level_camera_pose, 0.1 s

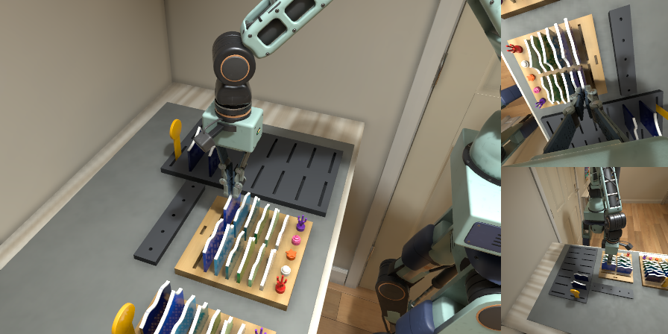R -16 559 589, 0 100 1, -95 0 33, 5. Base. Camera 688, 2 65 76, 100 -4 0
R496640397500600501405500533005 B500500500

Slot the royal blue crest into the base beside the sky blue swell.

R496640397500600501405500533000
